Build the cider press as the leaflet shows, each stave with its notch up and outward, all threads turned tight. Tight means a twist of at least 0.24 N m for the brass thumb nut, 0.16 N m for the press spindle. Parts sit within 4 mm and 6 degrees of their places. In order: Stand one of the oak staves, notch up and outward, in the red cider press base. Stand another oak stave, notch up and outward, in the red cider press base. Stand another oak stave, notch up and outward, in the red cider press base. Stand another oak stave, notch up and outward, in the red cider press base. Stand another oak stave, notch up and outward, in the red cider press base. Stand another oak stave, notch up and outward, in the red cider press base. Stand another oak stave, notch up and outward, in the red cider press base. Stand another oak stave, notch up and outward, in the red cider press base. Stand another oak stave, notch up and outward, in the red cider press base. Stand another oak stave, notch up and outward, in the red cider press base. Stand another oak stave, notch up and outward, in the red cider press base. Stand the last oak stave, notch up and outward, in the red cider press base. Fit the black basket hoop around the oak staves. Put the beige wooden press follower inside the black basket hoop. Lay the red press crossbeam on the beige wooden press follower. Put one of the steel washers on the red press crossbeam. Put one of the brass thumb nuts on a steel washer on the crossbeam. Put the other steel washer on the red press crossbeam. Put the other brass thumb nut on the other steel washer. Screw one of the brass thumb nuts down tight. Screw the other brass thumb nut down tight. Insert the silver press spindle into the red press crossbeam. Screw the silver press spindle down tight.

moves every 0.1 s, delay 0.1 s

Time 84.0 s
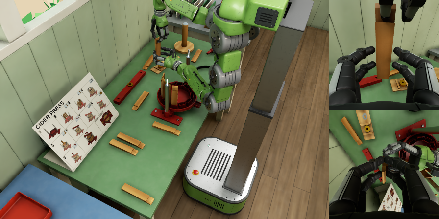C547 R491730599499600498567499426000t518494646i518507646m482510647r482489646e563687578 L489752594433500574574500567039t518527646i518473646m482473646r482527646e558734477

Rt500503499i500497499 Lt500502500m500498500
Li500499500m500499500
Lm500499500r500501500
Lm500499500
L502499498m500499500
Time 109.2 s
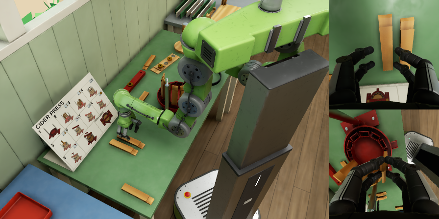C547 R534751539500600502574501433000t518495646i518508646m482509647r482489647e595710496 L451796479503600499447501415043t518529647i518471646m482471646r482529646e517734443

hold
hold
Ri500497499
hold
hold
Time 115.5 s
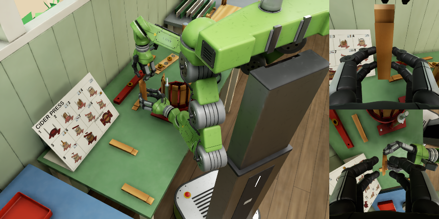C547 R474723509500600500573500432021t518481646i518518647m482519647r482481646e547680496 L473752504427501568568500573027t518521646i518478646m482479646r482522646e540721394

hold
hold
L501500499
R502500500
R501505500
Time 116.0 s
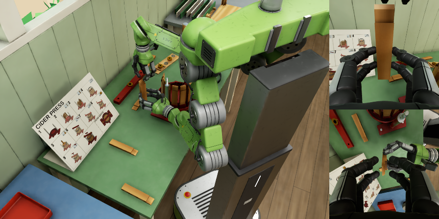C547 R474723509500600500573500432021t518481646i518518647m482519647r482481646e547680496 L472752504427500568568500573027t518521646i518478646m482479646r482522646e540721394

R501510500500500499500
R500513500501499499500
R500514500501499499500t500503500i500497500m500497500r500502500
R501510499t500505500i500495500m500495500r500504500
R501505500i500495500m500495500r500504500
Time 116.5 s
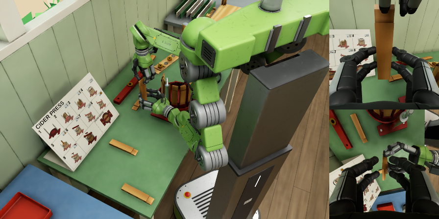C547 R473729510502600500574499433020t518482646i518518647m482518647r482482646e547682496 L472752504427501568568500573027t518521646i518478646m482479646r482522646e540722394

Rt500505500i500495500m500495500r500504500
Rt500505500i500495500m500495500r500504500
Rt500505500i500495500m500495500r500504500
Rt500505500i500495500m500495500r500504500
Rt500505500i500495500m500494500r500505500
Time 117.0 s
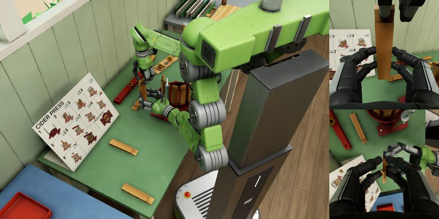C547 R473730510502600500574499433004t518490647i518511647m482511647r482487646e547683496 L472752504427501568568500573027t518521647i518478646m482479646r482522646e540721394

Rt500503500i500497500m500498499r500501500 Lt500493498i500509497m500508498r500492498
R502499499t500502499i500495498m500494497r500505498 Lt500498499i500503499m500503499r500497499
R502498499t500505497i500491495m500489494r500510495 L501497499t500501500i500499500m500499500r500501500
Rt500507496i500488493m500486493r500513494 Lt500501500i500499500m500499500r500501500
Rt500501499i500497498m500495498r500504498 L502499500t500502500i500498500m500498500r500502500
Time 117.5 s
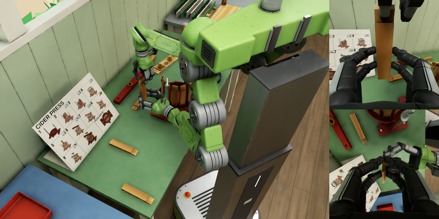C547 R473730510502600500574499433000t518494646i518506646m482509647r482489646e547683496 L472752504427501568568500573029t518522647i518477646m482478646r482523646e541721394

Lt500502500i500498500m500498500r500502500
Lt500506500i500495500m500495500r500506500
Lm500495500r500505500
hold
L503499498i500498500
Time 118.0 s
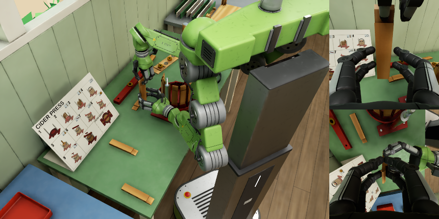C547 R473730510502600500574499433000t518493646i518506646m482509647r482489646e547683496 L472752504427500568568500573039t518528647i518473646m482473646r482528646e541721394

L509499493m500499500
L514500486501498501500
L513503477503492501500
R502499501 L506508471505484501500
R505495507501494500500 L488517469509472500500
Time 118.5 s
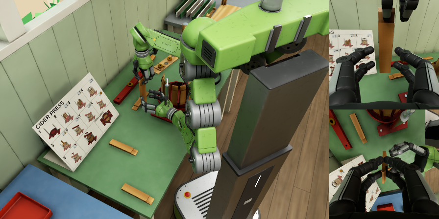C547 R473730510502600500574499433000t518493646i518506646m482509647r482489646e547683496 L476752499424499564564499576042t518529647i518471646m482471646r482530646e531719389

R511491517501486500500 L470524470513462498500
R520484530502476500500 L464526468517456497500
R529480542503467499500 L465526464519454495500
R534479547502461498500 L469526458521454493500
R536483548502458497500 L472526454522454491500
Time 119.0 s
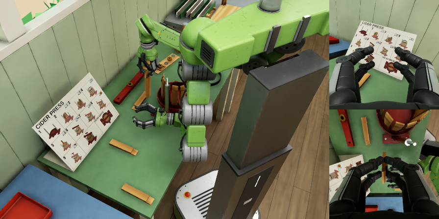C547 R480724522501600504592501461000t518493646i518506646m482509647r482489646e552680500 L462764479400494503504475597042t518529647i518471646m482471646r482530646e528730410

R537490548500458498500 L476528452523454489500
R538499549496458498500 L479528453524454488500
R536513548494457499500e520501524 L483525457525457487500
R533526547495455501500e517513524 L486522459527459486500e495503518
R530537542497455502500e515520520 L489516455531464486500e497499513
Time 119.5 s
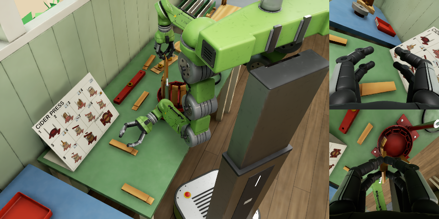C547 R499722548500600501593499537000t518493646i518506646m482509647r482489646e565676511 L450780453431527433431449551042t518529647i518471646m482471646r482530646e530735432

R527542537499456502500e514519516 L491510449536468488500e504496504
R524543529501459501500 L498506444539470492500e513497499
R521540522503464500500 L505505442540471495500e515498502
R516531516503473501500 L514507444538470498500e512498508
R511523511502481501500 L520511448536468499500e505499512
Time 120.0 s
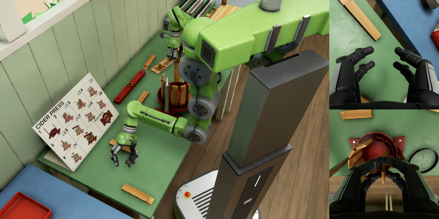C547 R513744567500600498541502591000t518493646i518506646m482509647r482489646e572685518 L449788426482581444413460470042t518529647i518471646m482471646r482530646e533734435

R507514508501488500500 L525514452533467500500e496501512
R505508504501493500500 L526514457529469500500e489501508
R503503502501497500500 L522512467522476500500e488501503
L515508478514484500500e490501500
R501499499 L508503489506492500500
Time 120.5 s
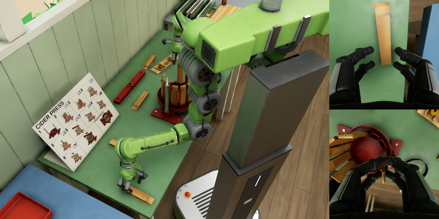C547 R516751571500600500520500598000t518493646i518506646m482509647r482489646e574688519 L461796405500600495446496416042t518529647i518471646m482471646r482530646e531734440

R501499499500500500500
hold
hold
hold
R502500499 L501505499
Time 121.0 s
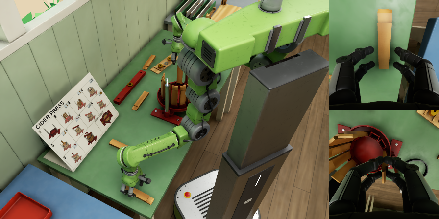C547 R516752571500600500520500598000t518493646i518506646m482509647r482489646e574688519 L463797402500600500452500412042t518529647i518471646m482471646r482530646e530734440

R502501499 L501510499
R502502500 L501516500
R503504500500501500500 L501519500499499500500t500497500i500502500m500502500r500498500
R503507500 L501516500t500495500i500505500m500504500r500493500
R502509500 L501510500t500495500r500496500
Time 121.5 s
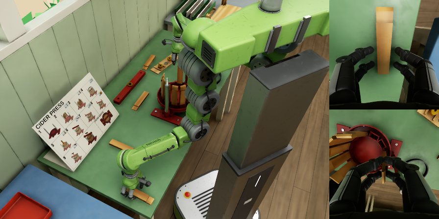C547 R516753571500600500520500598000t518493646i518506646m482509647r482489646e574689519 L463804402501600500453500412042t518529647i518471646m482471646r482529646e530735440

R501508500 L501505499t500495500i500505500m500504500r500496500
R501505499 L501502499t500495500i500505500m500504500r500496500
R502502499 Lt500497500m500504500
Lt500499500i500501500m500500501r500501500
Lt500496498i500506498m500505499r500496499
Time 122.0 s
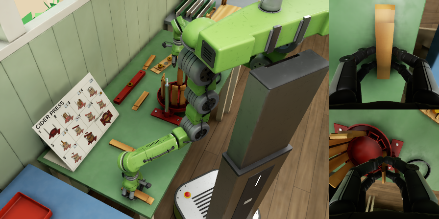C547 R516757571500600500521500598000t518493646i518506646m482509647r482489646e574691519 L463807402501600499453500412029t518522647i518477647m482476646r482523646e530735440

Lt500492497i500511497m500510497r500491497
L501500500t500490497i500513496m500513496r500488497
Li500513496r500489497
Lt500491497m500511496
hold
R501500499 L501498500
R501503499 L501491501500501500500
